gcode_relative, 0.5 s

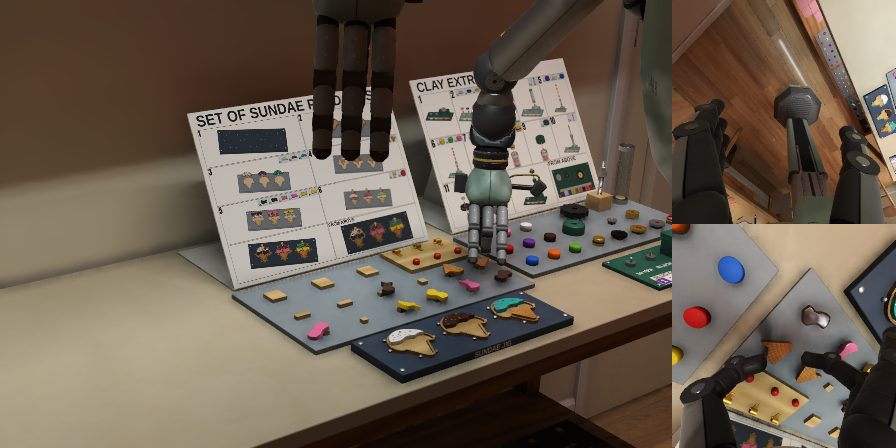R 229 -668 44, 0 15 -99, 4 99 15, 35, tips 0 -27 129, 23 103 129, 0 26 131, -23 102 129. L 449 185 507, 0 0 -100, 0 -100 0, 126, tips 0 76 145, 23 -74 147, 0 -74 147, -23 -74 147. Base. Camera 434 1120 765, 3 -93 -36, -100 -4 4

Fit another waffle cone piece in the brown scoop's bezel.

T1 G91 G1 X-0.1 Y-1.2 Z-23.0 A0.1 B0.1 C0.5 S35.0
